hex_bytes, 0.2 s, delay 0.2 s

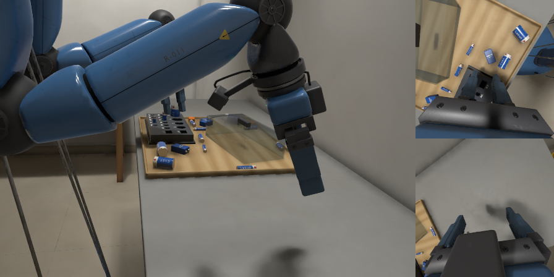R 152 183 446, 41 91 8, -7 12 -99, 94. L -77 225 900, 20 97 -13, -87 11 -48, 33. Base. Camera 1121, 2 32 95, 100 -7 0

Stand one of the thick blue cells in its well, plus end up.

8008008008008008000009228D788C7B263793FA62800800800
